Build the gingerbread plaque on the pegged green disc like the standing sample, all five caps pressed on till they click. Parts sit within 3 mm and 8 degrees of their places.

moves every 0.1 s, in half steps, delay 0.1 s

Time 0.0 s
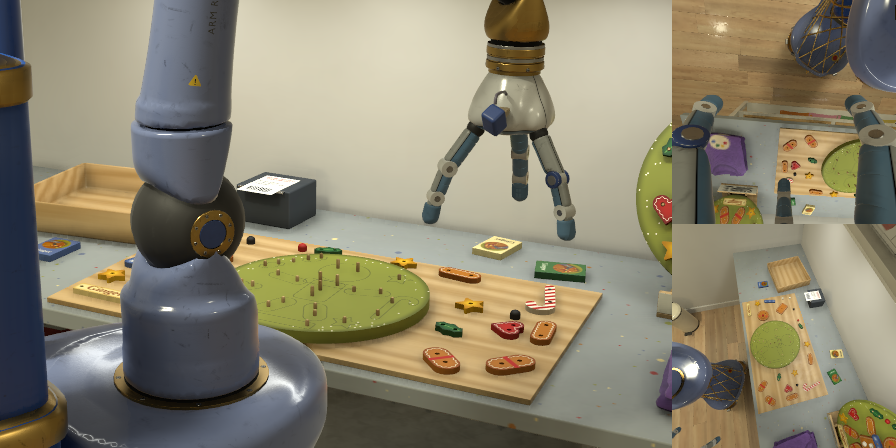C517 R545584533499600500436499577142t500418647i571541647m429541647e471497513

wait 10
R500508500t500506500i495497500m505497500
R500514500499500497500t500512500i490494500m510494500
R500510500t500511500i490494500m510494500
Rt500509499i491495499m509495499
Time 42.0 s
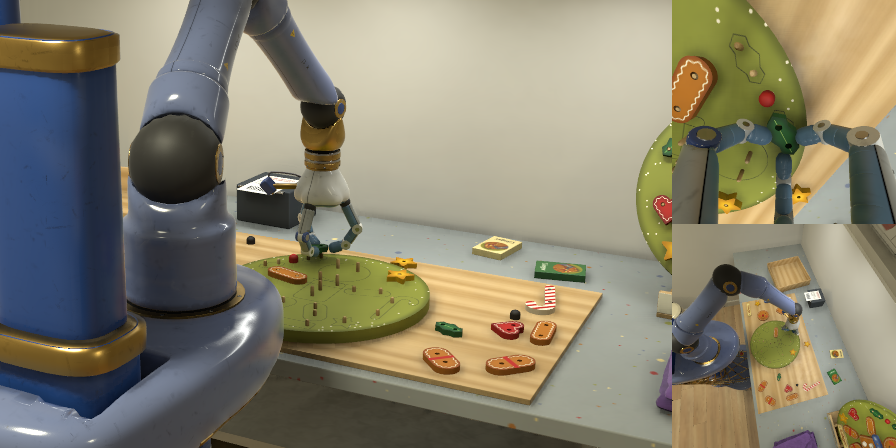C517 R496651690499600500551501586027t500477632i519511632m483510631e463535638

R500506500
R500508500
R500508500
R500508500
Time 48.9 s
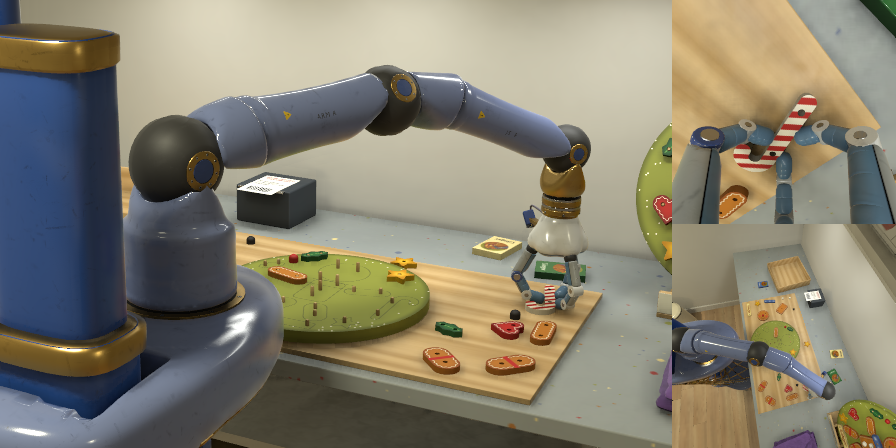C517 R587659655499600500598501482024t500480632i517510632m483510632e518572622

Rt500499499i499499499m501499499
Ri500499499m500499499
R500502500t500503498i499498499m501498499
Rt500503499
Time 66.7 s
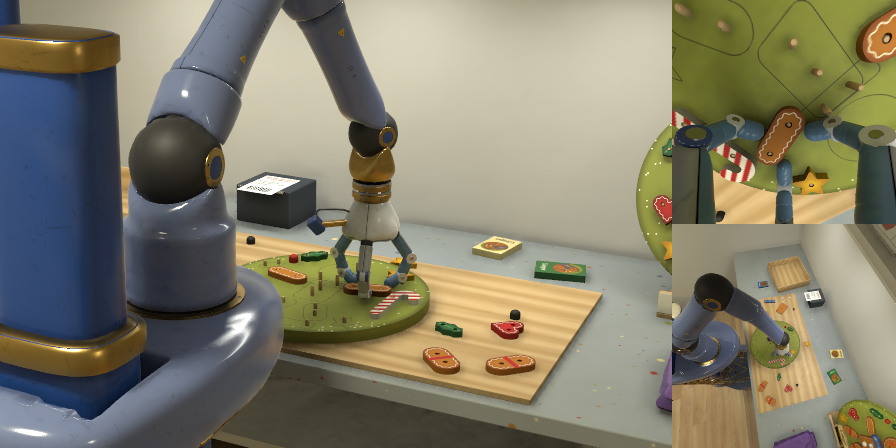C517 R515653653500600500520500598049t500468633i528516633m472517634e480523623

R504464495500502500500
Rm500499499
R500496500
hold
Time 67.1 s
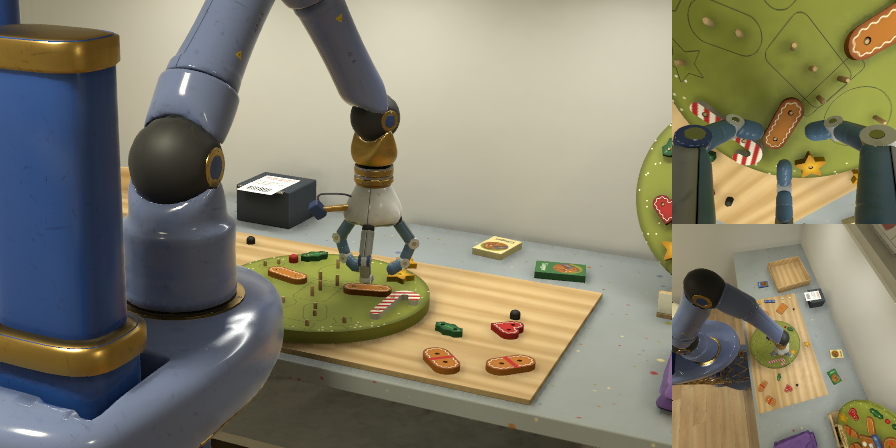C517 R515647652500600500521500598050t500467633i528517633m472517634e478520620

hold
R516492486500510500500t500505500i496497500m504498500
R535488468500522500500
R554490449499532502500
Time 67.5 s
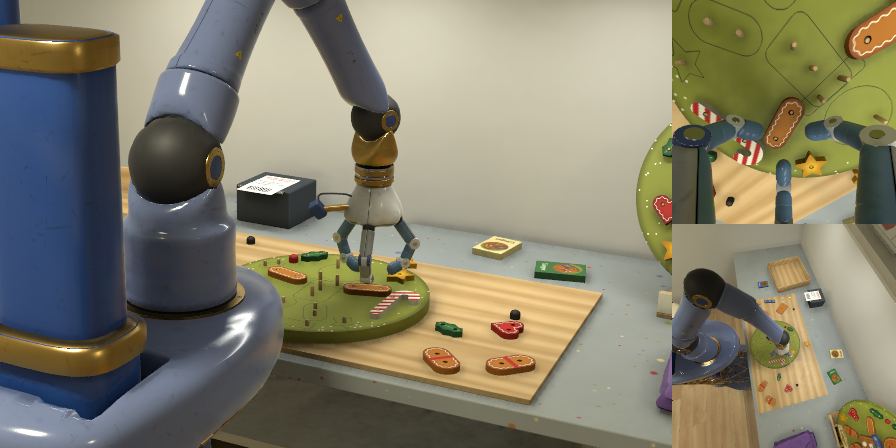C517 R516647651500600500524500597048t500468633i528516633m472515633e478519620

R567496435499540502500i498499500m502499500
R574500430500546500500
R578500427498548499500
R574500430498546499500
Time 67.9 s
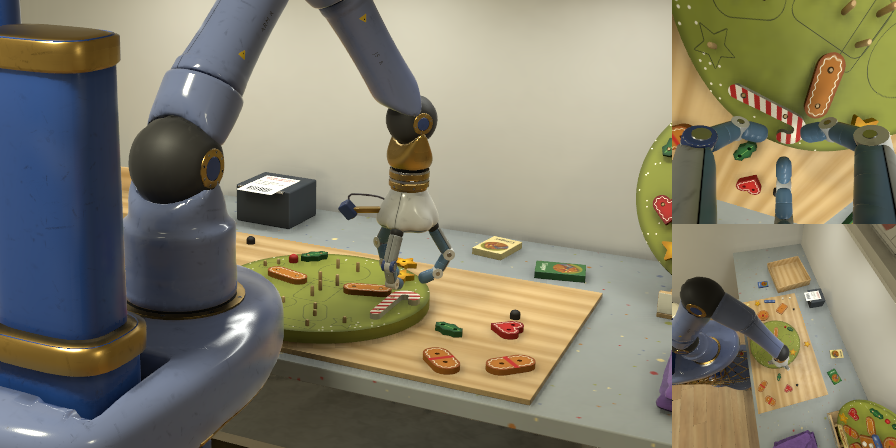C517 R530646639499600500549501587040t500472633i524514633m476514633e485519616

R566504437500540500500e535514493
R551514451501530498500
R535522468499522497500
R520522483498512499500
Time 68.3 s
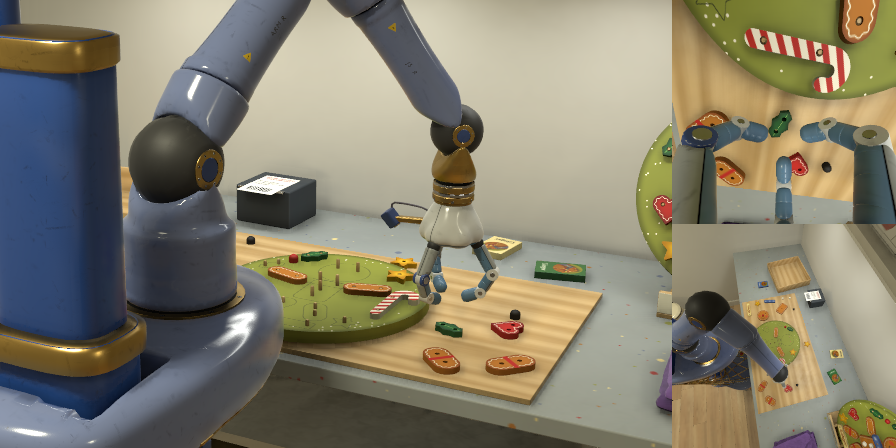C517 R543647626499600500572501569039t500472633i524514633m476514633e493522614

R507518495
R500512500
hold
hold
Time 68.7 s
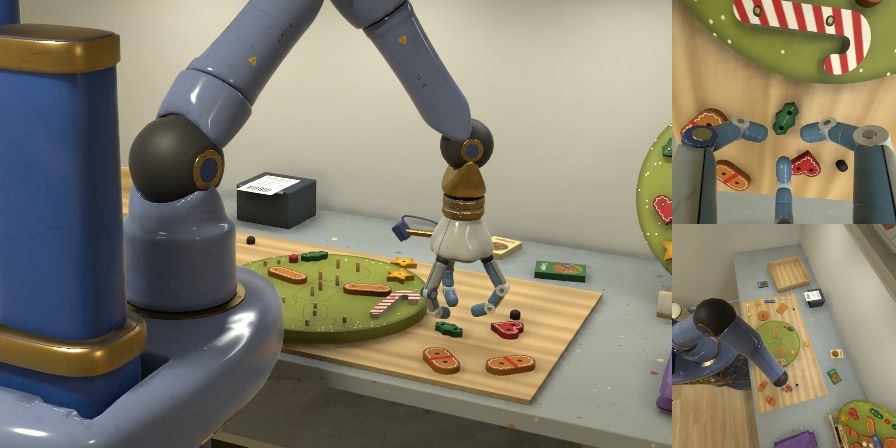C517 R546651624499600499576501565039t500472633i524514633m476514633e496525615

hold
hold
R500510500500502500500
R499520502
R501528503
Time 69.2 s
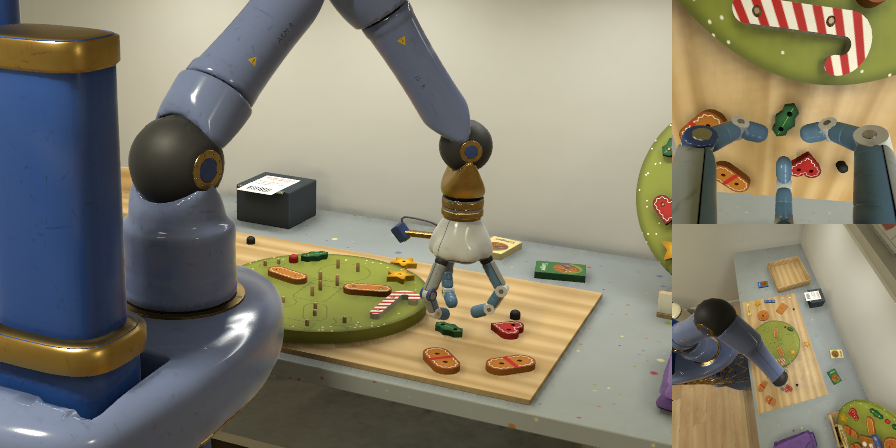C517 R546652624499600499576501565039t500472633i524514633m476514633e496525615

R499532502503500499500
R500528500
R501518498
R500508500
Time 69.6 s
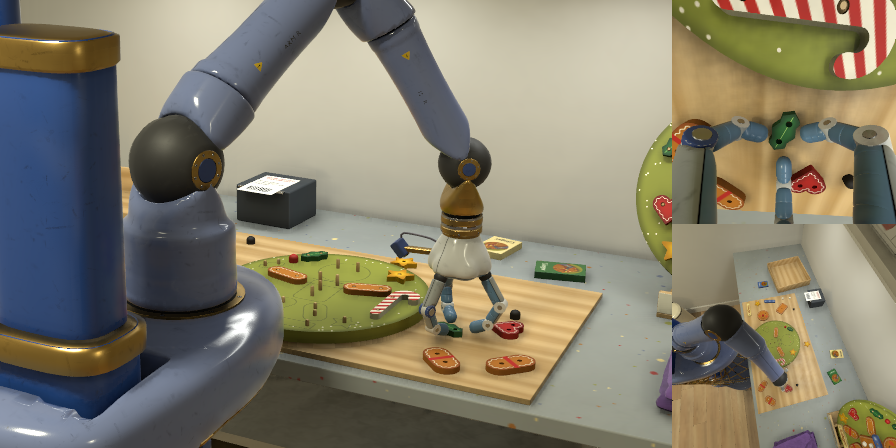C517 R546658624499600500577500564039t500472633i524514633m476514633e500529616

R500502500
hold
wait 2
Rt500505500i496497500m505498500
hold
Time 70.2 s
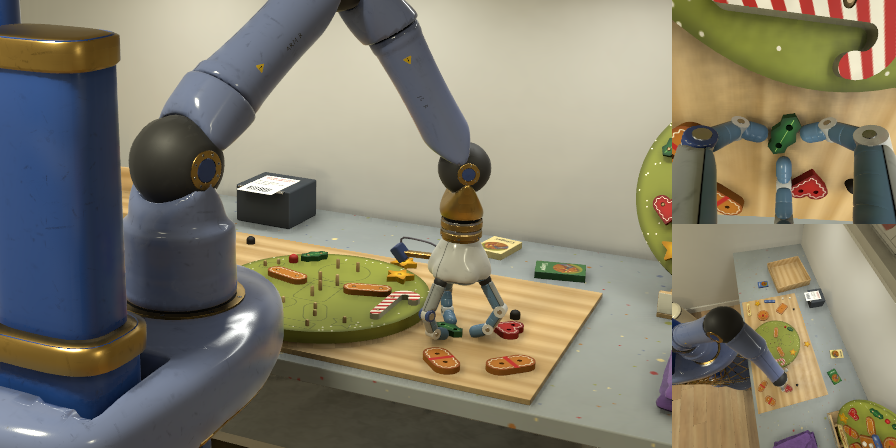C517 R546659624499600501577500564039t500473633i524514633m476513633e500530616

Ri495497500m505497500
Rt500503500i496498500m503498500
Rt500499499i499500499m501499499
Rt500500499i499499499m501499499
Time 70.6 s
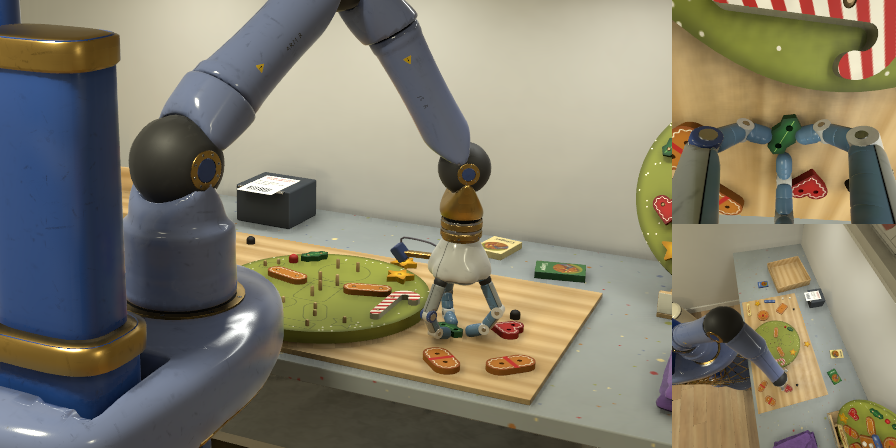C517 R546659624499600501577500564028t500477633i519511633m482511633e500530616

R500502500t500501499i498498499m502499499
hold
R500504500
R500504500
R500498500
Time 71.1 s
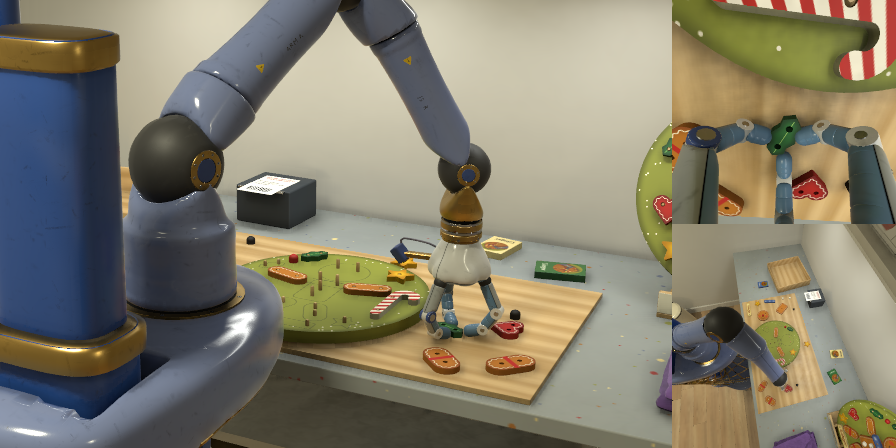C517 R546659624499600501577500564026t500477632i518511632m483510632e501530616

R500486500
R500470500
R498452499500502500500
R490448506499508502500
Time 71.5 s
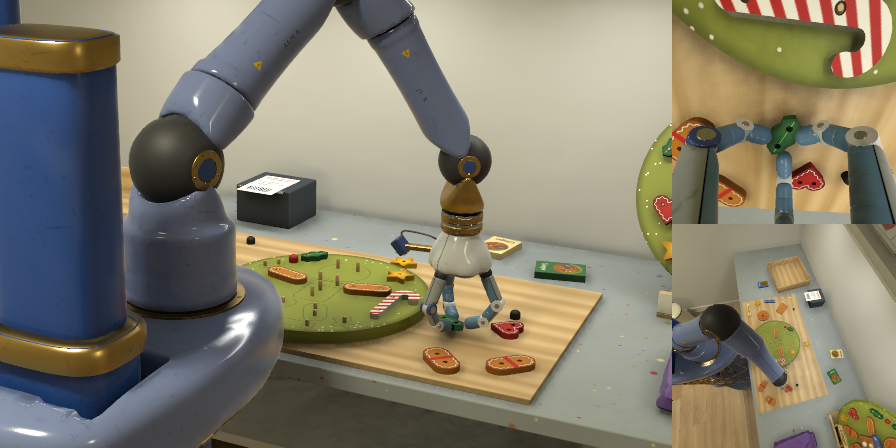C517 R546655624499600501577500564026t500477633i518511633m484510632e499528615

R478450518499516502500
R459464533500530500500
R440480546500546500500
R425492557500556500500
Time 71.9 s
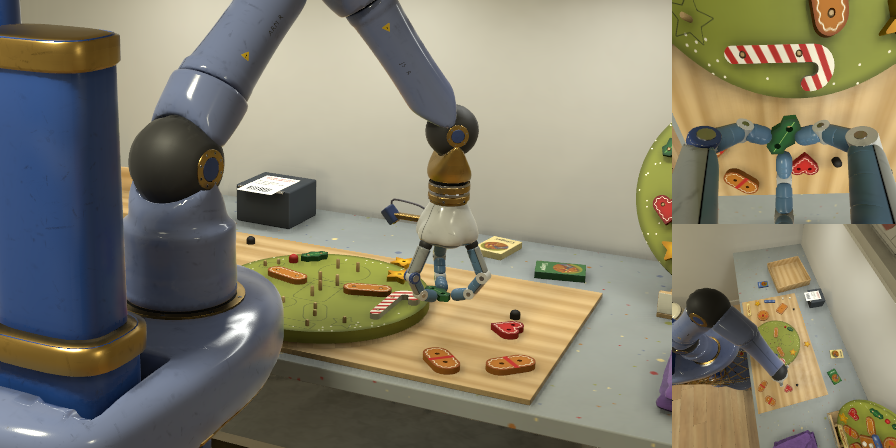C517 R538646630499600501589500546026t500477633i518511633m484510632e487521617

R417498566499562502500
R411498568499566502500
R410500570500568500500e412506539
R410498570500568500500
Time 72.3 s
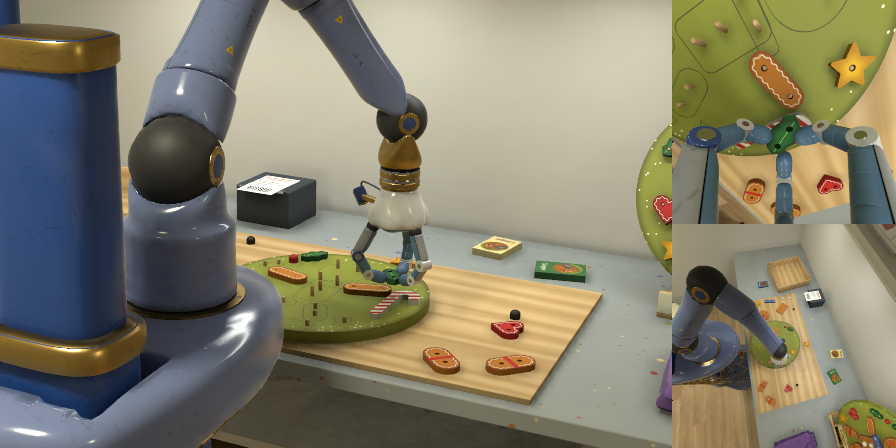C517 R522645643499600500600501507026t500477633i518511633m484510632e475521623

R410500570500568500500
R411500568502568501500
R411500568502566501500
R411498568501566503500
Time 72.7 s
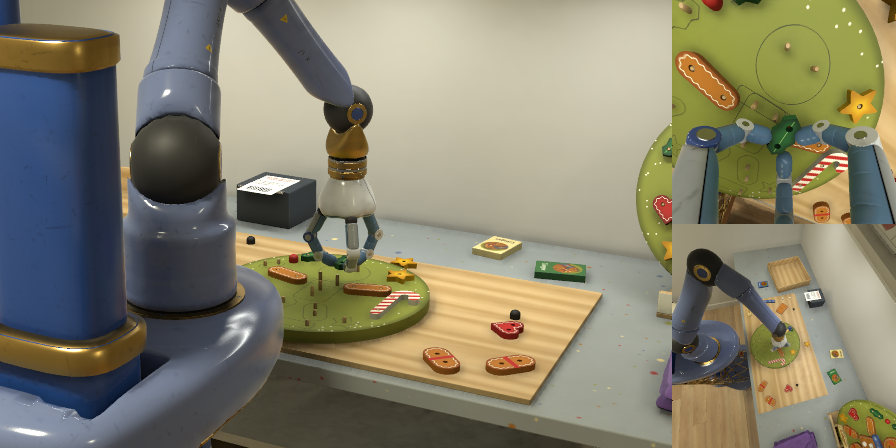C517 R503645657500600500591500458026t500477633i518511633m484510632e457523629

R410498570501568503500
R411498568500566500500
R415500565500564500500
R426504555502556501500
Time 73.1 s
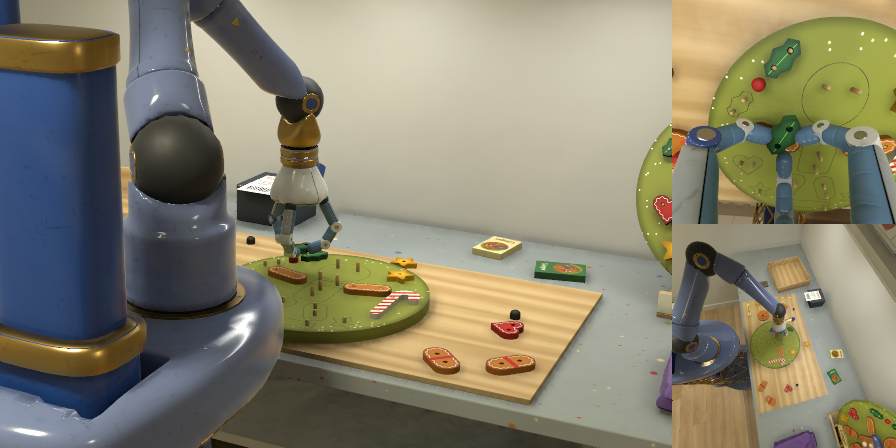C517 R484645672500600500561500421026t500477633i518511633m484510632e440528632

R444514542502544501500e453534510
R464520527502528501500
R481520515500514500500
R493514505
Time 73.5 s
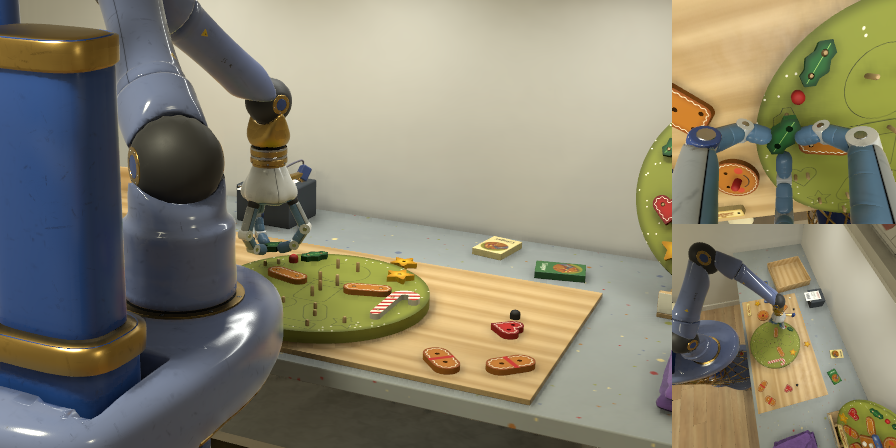C517 R474648680500600500537500407026t500477633i518511633m484510632e429535634

R499508502502500501500
hold
R501498498
hold
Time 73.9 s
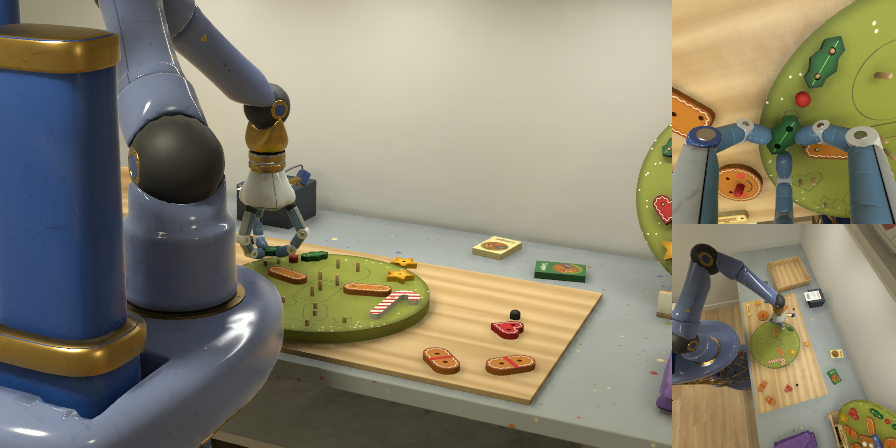C517 R473650680499600500536501407026t500477633i518511633m484510632e429536635

hold
hold
R503502499498498499500
R504506497498494499500
R502508496498492499500
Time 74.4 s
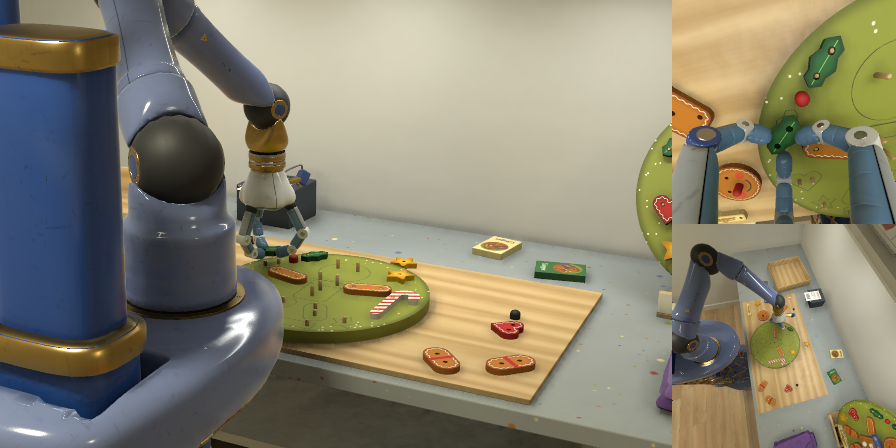C517 R474650680499600500537500407026t500477633i518511633m484510632e429536635

R502510496500494500500
R501510498500496500500
R501510498
R500508500
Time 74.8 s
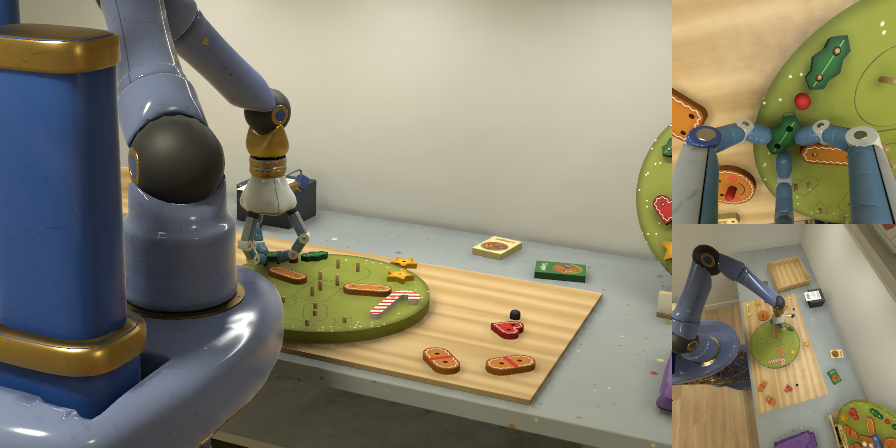C517 R474652679500600499541500409026t500477633i518511633m484510632e430537636

R500508500
R500508500
R500508500
R500506500
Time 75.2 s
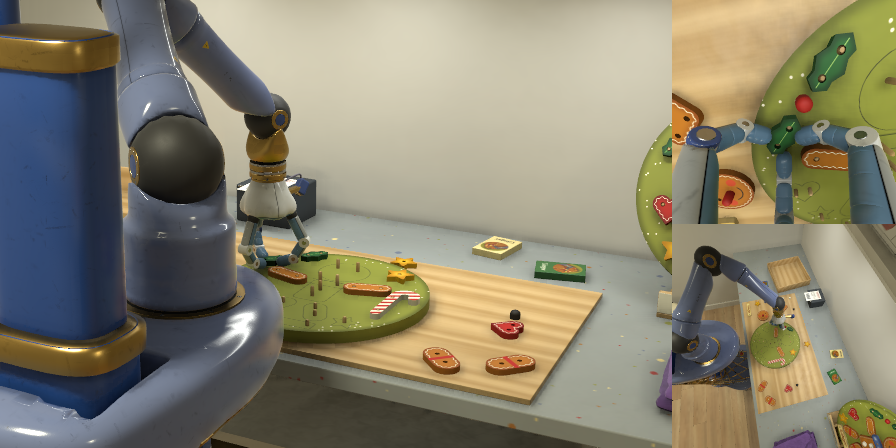C517 R474654679500600499541500409026t500477633i518511633m484510632e430538637

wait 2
Ri499498499
Rt500501500i500499500
Rt500499500i501500500
Rt500498500i501501500m499501500
Rt500497500i502501500m498501500
Rt500497500i503502500m497502500
Rt500497500m497502500
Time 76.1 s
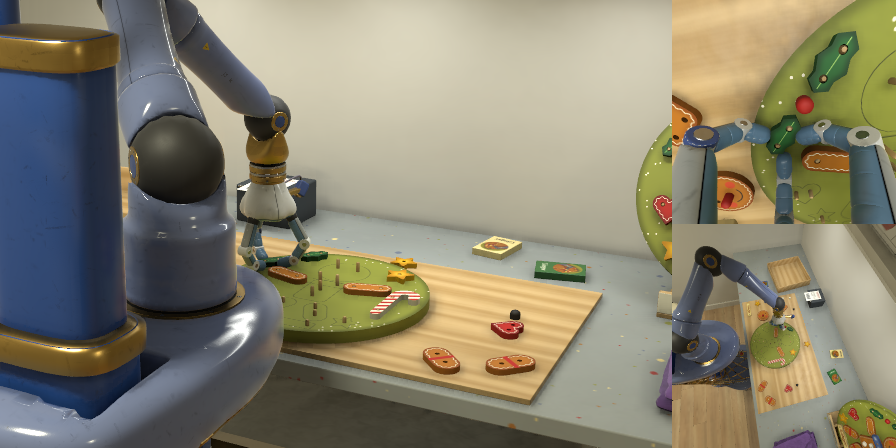C517 R474654679500600499541500409030t500475633i520512633m482510632e430538637

Rm498501500
hold
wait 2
R500492500
R500480500
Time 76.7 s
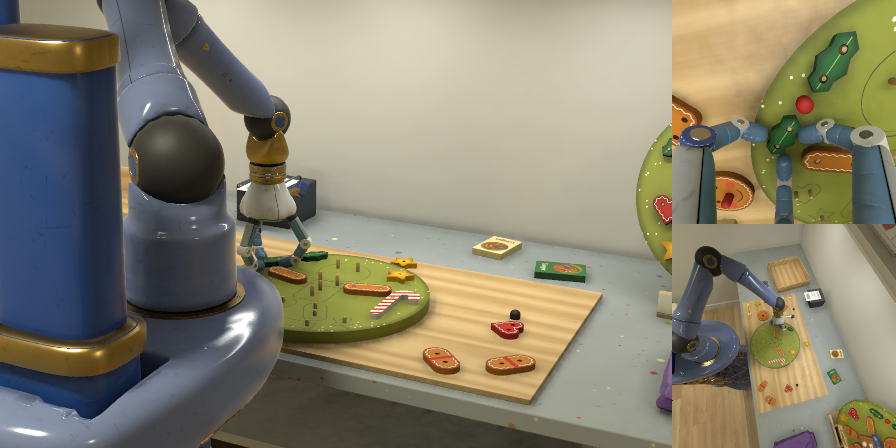C517 R474654679500600499541500409035t500472632i522513633m480512632e430538637

R498462504500498500500t500501500i501500500m498501500
R496454507
R497466505m498501501
Rt500501500
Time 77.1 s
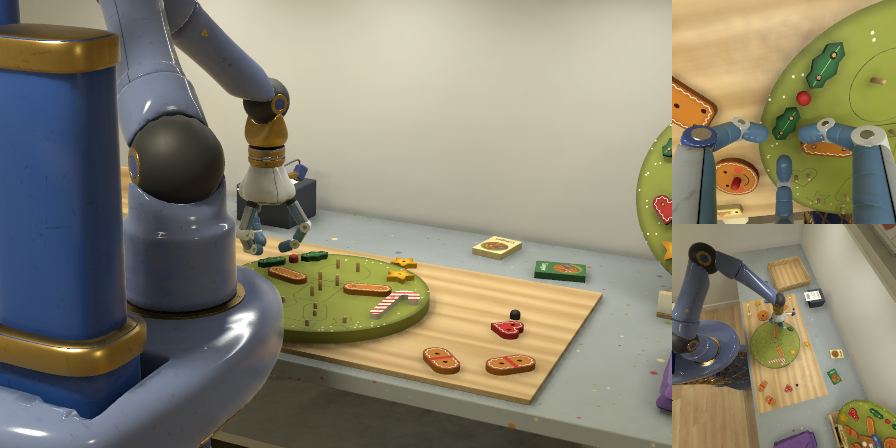C517 R473647680500600500542500409036t500473633i522513633m479513632e429535634

hold
hold
R485484522500490500500t500495500i505503500m495503500
R471472546500482500500t500491504i510506506m490506506
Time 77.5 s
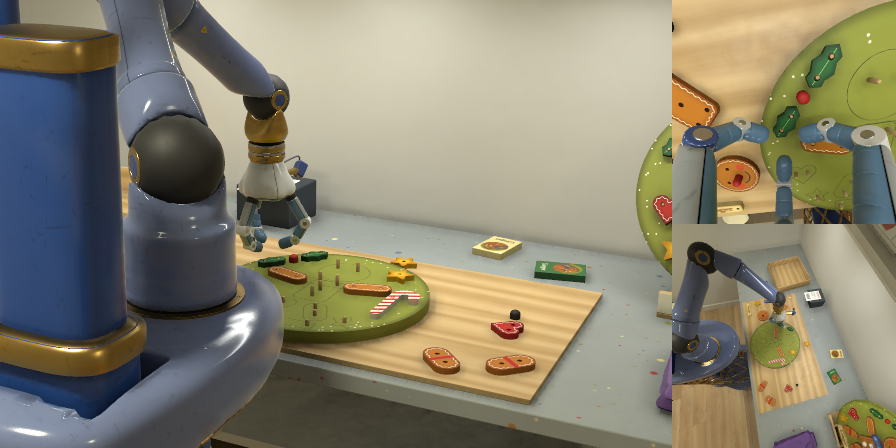C517 R473646681500600499542500409036t500474633i523513633m478513633e429534634

R457478570500474500500t500487510i514508512m486508512
R448492584500470500500t500484513i511507511m488507511
R446498587500468500500t500483509i514508508m485509508
R451502583502470501500t500481504i515509503m484509503e498546526
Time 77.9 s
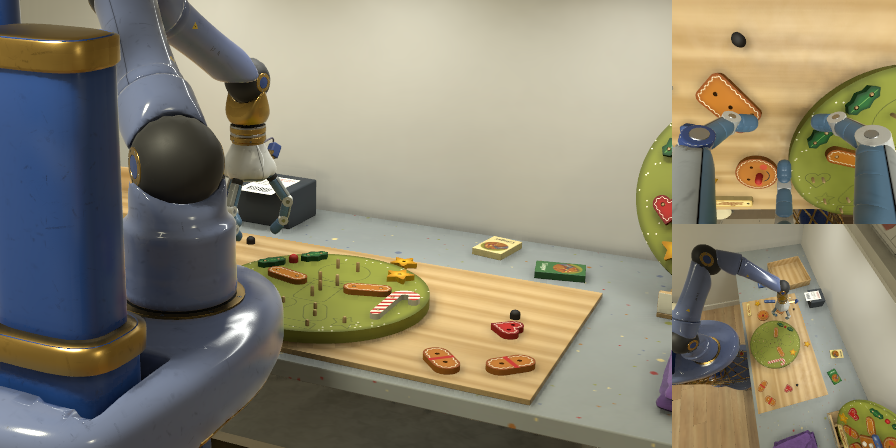C517 R464642696500600499559499419071t500456644i538522644m463522644e427538636

R459512565501476503500t500481501i517509501m483509501e501546525
R471524546502482501500i512507500m488507500
R485526526t500493499i507504500m493504500
R495520511
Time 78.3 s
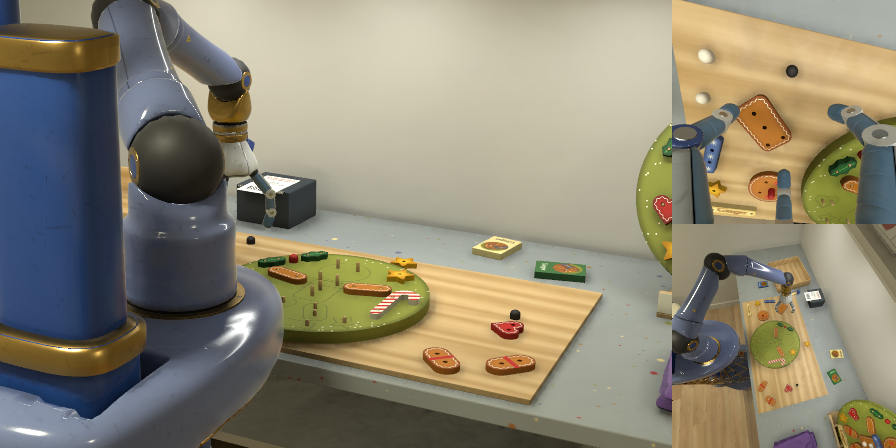C517 R456645708500600499571499430112t500436647i555532647m445532647e427547641

R499510502t500499500
hold
hold
hold
hold
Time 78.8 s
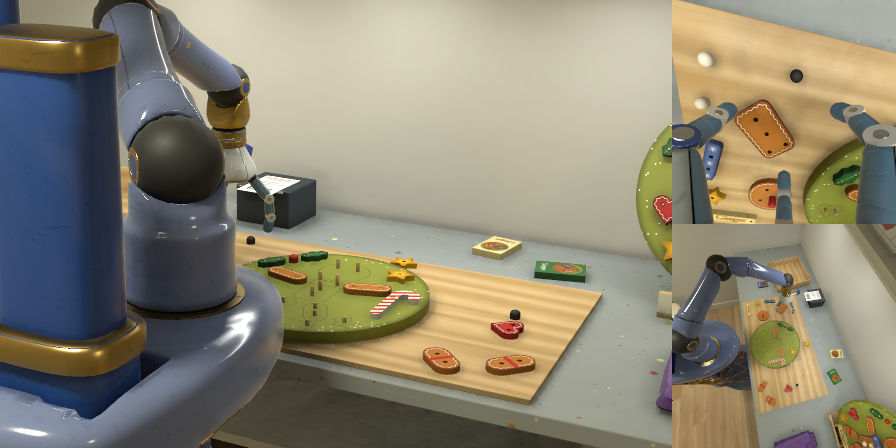C517 R456647709500600499571500430115t500434647i557533647m443533647e428549642

R498512499500498500500
R498522499
R498530499
R498532499
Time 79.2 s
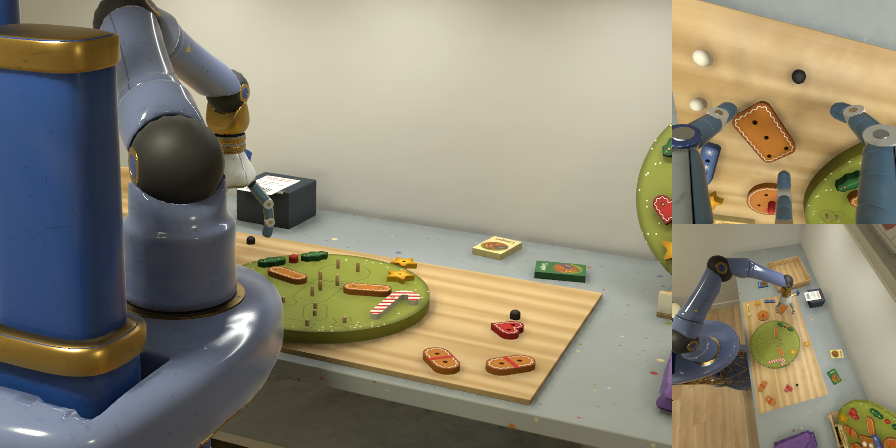C517 R456650709500600499572500431115t500434647i557533647m443533647e428550642

R498528499
R500520500
hold
R501502498
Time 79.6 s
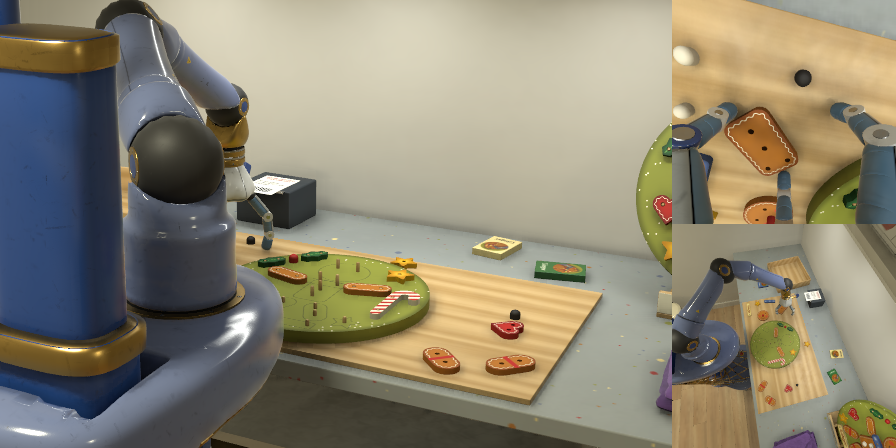C517 R455656709500600499572500431115t500434647i557533647m443533647e428554644

hold
R500500500
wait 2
Rt500504500i498499500m502499500
Rt500506500i496498500m507496500
Rm504497500
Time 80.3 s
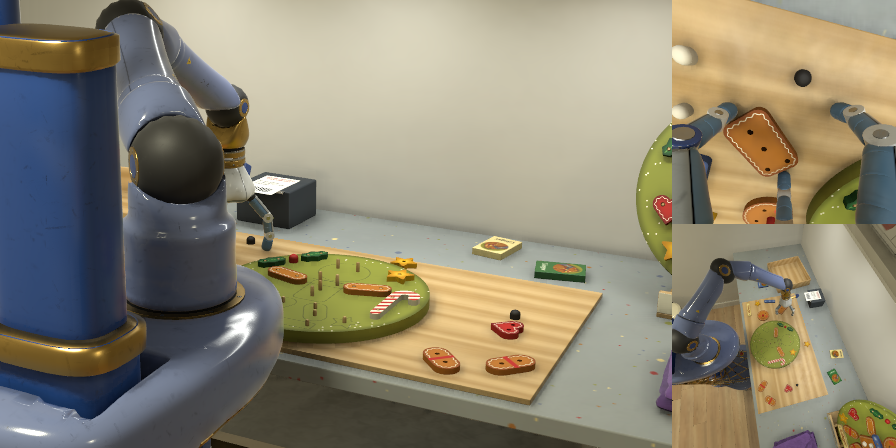C517 R455656709500600499572500431115t500435647i556533647m443533647e428554644

Ri496498500m504497500
Ri496497500m505497500
Rt500496500i496497500m501500500
Rt500501500m503498500
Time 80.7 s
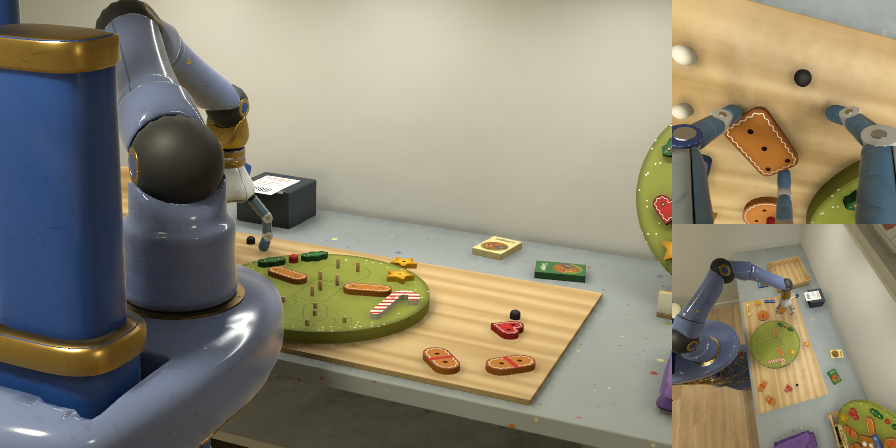C517 R455656709500600499572500431105t500439647i551530647m448531646e428554644

hold
Rt500505500i497498500m505496500
Ri496498500m506496500
hold
Rt500504500
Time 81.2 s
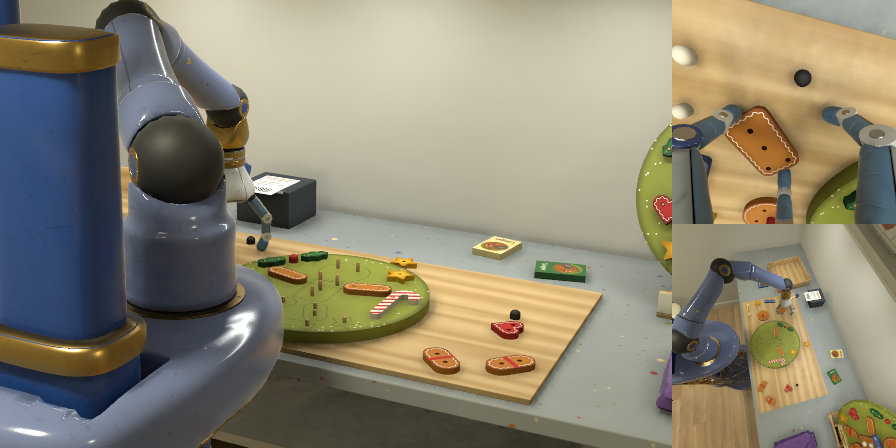C517 R455656709500600499572500431101t500439646i548528647m449530646e428554644

R500500500499500502500i499500500
hold
R500504500m503495500
R500506500
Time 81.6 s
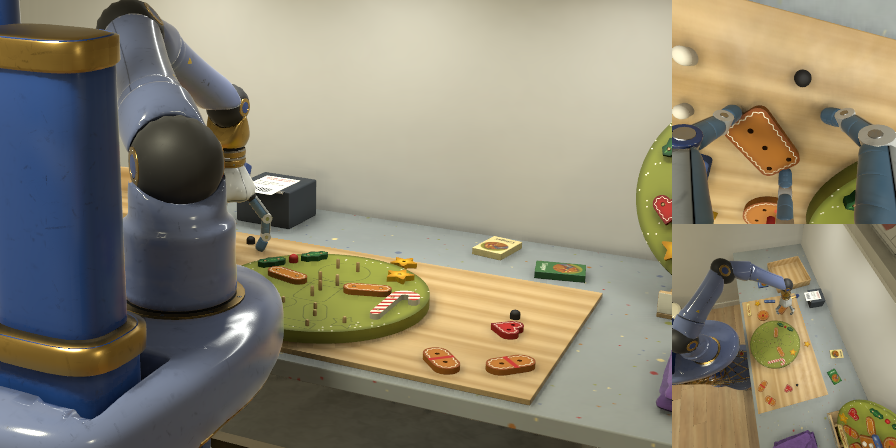C517 R455656709499600499572500431100t500439646i547527646m450531646e428554644

hold
R500494500
R500480500m503494501
R501458498
R504446495500496500500
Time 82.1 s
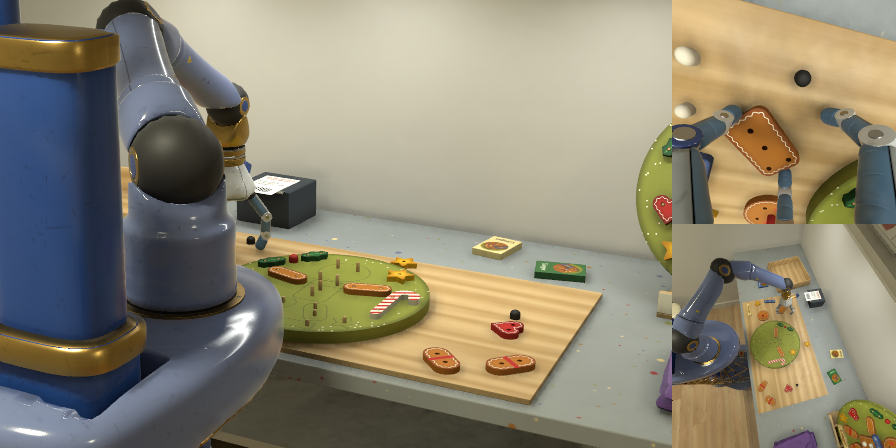C517 R455653709499600499572500431100t500439646i546527646m449530646e428551643

R509446487500484500500
R515458474500468500500
R526472460500446500500
R535488446498428499500e517452479
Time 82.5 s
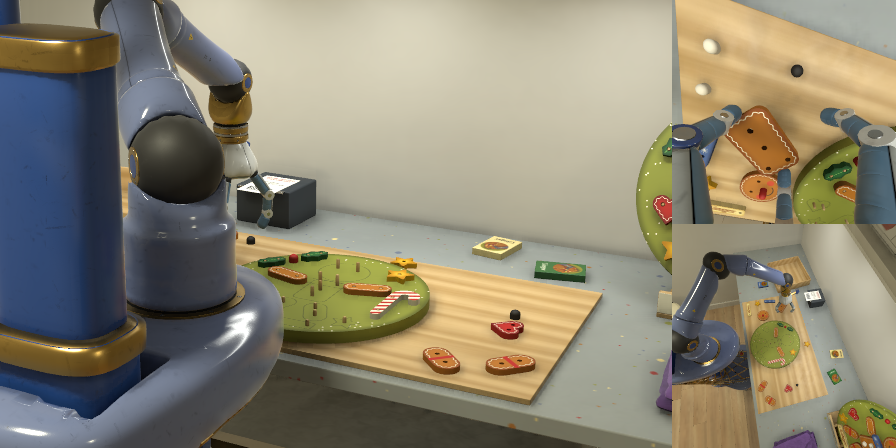C517 R458643705499600500583501444100t500439646i546527646m449530646e430541639

R541496438498418499500e524452478
R541498433498412499500e534450476
R542498432499410502500e544448475
R545498431497410501500
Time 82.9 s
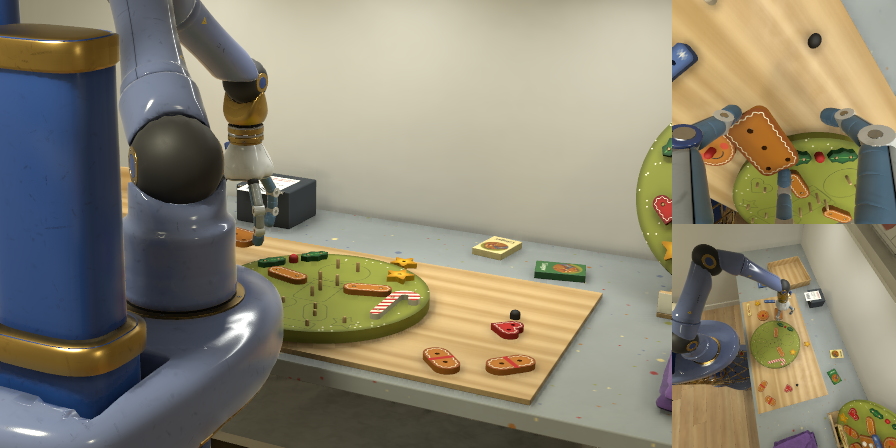C517 R465642694500600500600500493100t500439646i546527646m449530646e434533635

R545500431498410499500
R542500432498410499500
R542500432500410500500
R544498433499410502500
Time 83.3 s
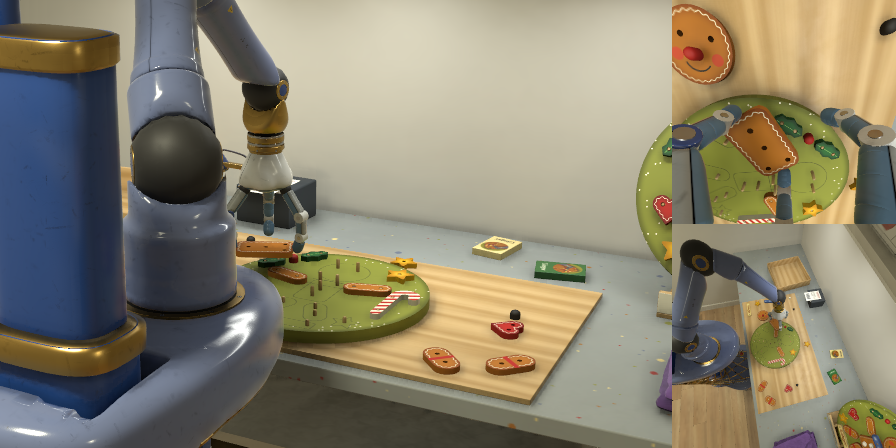C517 R474642679500600500583500556100t500439646i546527646m449530647e444523629

R544498433497412501500
R541500433498414499500
R539502439498420499500
R534504448498430499500
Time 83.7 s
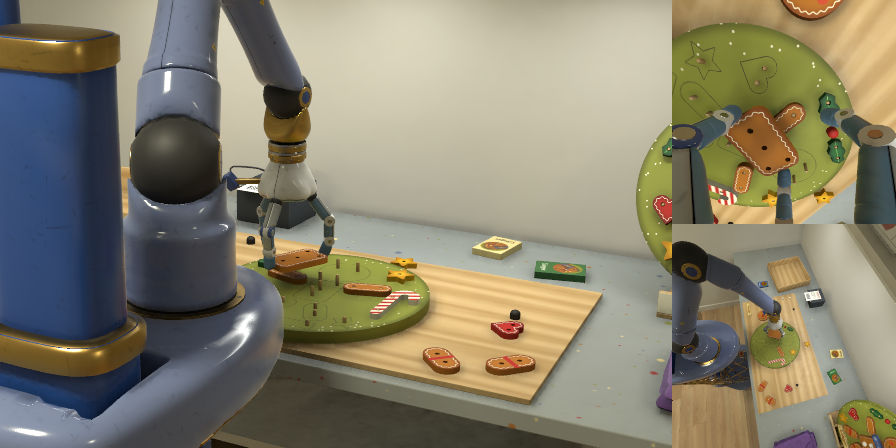C517 R483642665499600500533500595100t500439646i546527646m449530647e457516622

R523508462500450500500
R514512476499470502500
R507508490497486501500
hold
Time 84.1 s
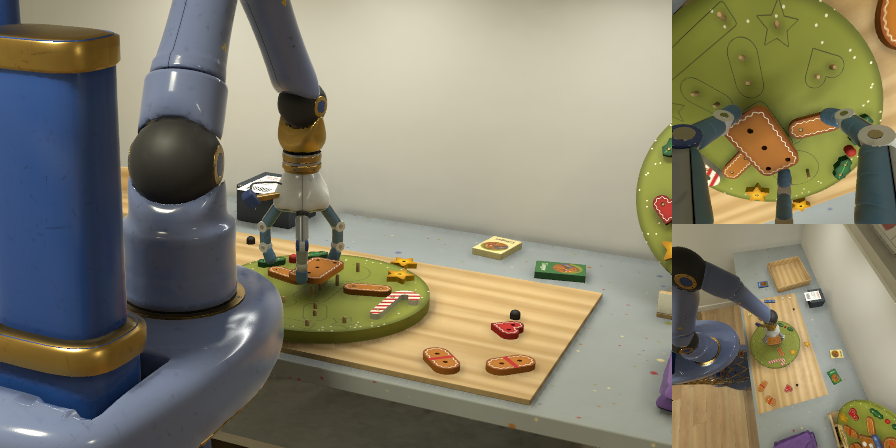C517 R488644656499600500494500600100t500439646i546527646m449530647e464514618

R498500499
hold
hold
hold
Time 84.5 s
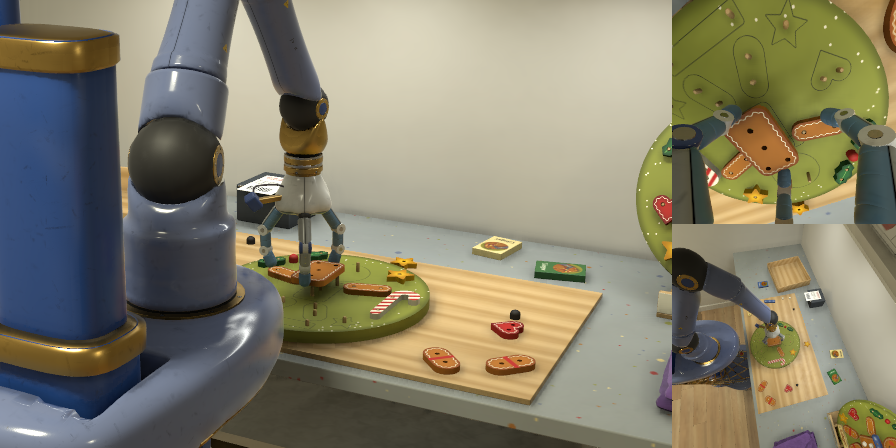C517 R488644656499600499492501600100t500439646i546527646m449530647e465514618

R502500501
R502502501501502498500
R502504501
R502506501500502500500
R502506501
R500508500
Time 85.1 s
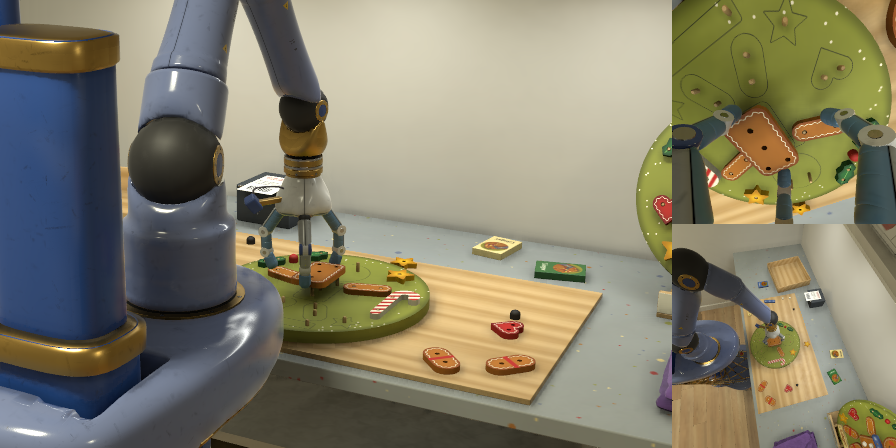C517 R489645656499600499493501600100t500439646i546527646m449530647e465515619

R500508500
R500508500
R500510500
R500510500
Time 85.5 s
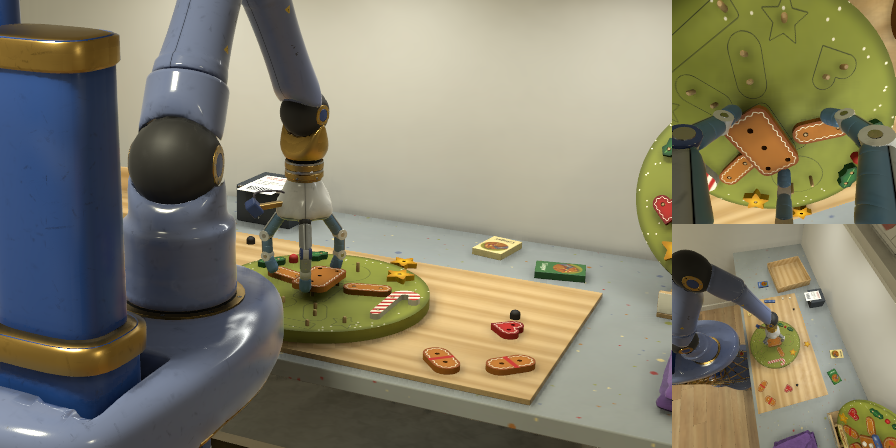C517 R489647656499600499494501600100t500439646i546527646m449530647e465516620

R500510500
R500508500
R500508500
R500508500i499499500m505496500
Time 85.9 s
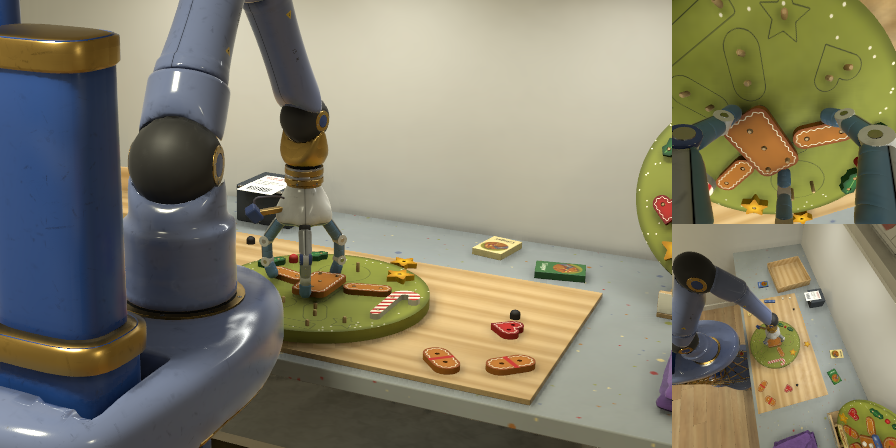C517 R489649656499600499494501600100t500439646i546527646m449530647e466517622

R500508500
Re494502504
R500500500
hold
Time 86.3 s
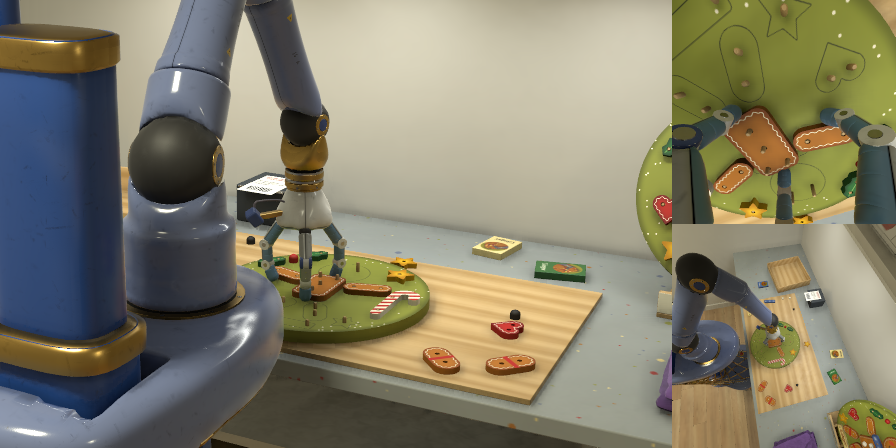C517 R489651656499600499494501600100t500439646i546527646m449530646e466518622

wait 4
Rm503496500
R498500499t500501500m501499500
Rt500499500i501500500m499500500
Ri501501500m499500500
Rt500498500i503501500m499501500
Rt500497500i503502500m498501500
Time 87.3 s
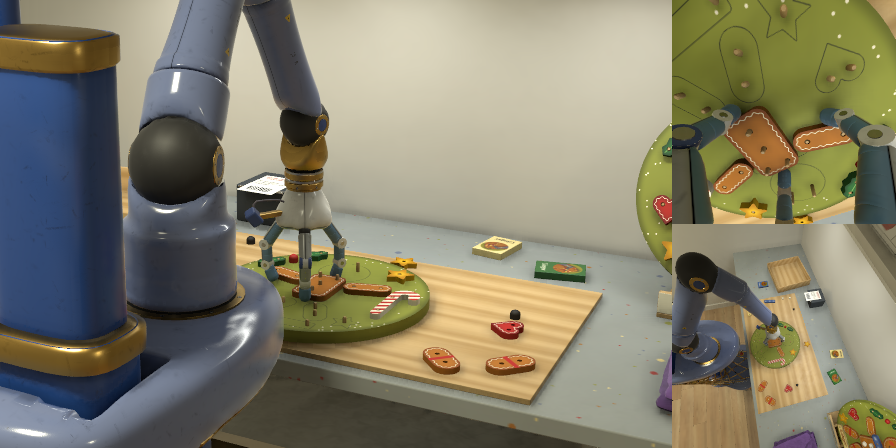C517 R489651656499600499494501600101t500438646i546527646m448531646e466518622

Rt500495500i506503500m496502500
Rt500497500i511506500m496502500
Rt500500501i511506500m498501500
Rt500502500i509505499
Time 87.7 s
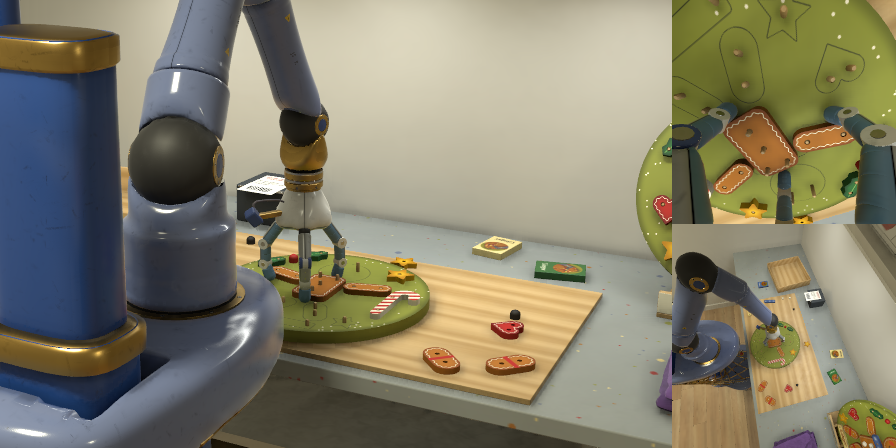C517 R489651656499600499494501600111t500434646i552530647m444533646e466518622

Ri501501500m500499500
R500492500i498499500
R500482500i497498500
R497468501
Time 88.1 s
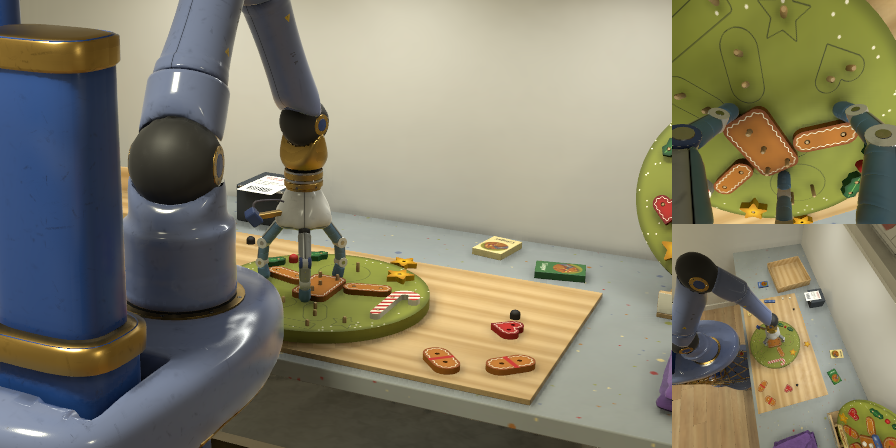C517 R489650656499600499494501600115t500436646i558534646m444532646e465517622

R492458503
R492468503
hold
R500498500500500500500
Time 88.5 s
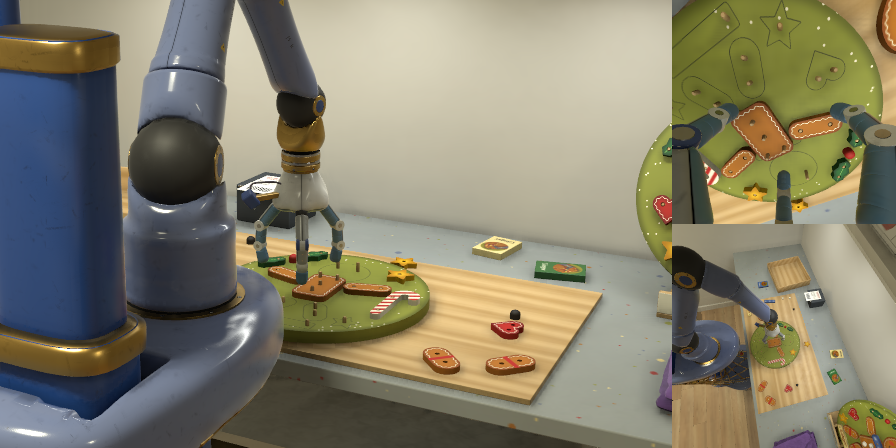C517 R487643657499600499494501600113t500436646i556532646m444532646e463514618

hold
R498500499i497499500m502499500
R477496506500498500500t500506500i492496500m507496500
R449492513500496500500t500511500i488493500m511494500
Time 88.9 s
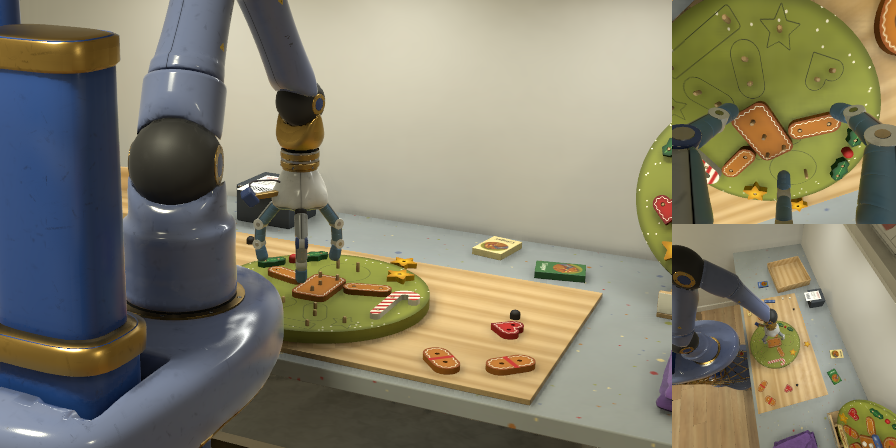C517 R487643657499600499494501600113t500436646i556532646m444532646e462513618

R421492521500494500500t500510500i488493500m511494500
R399496529500492500500t500507500i489493500m511494500
R388500532500492500500t500505500i489494496m511494497
R385500531502492501500t500505500i489494492m511494493
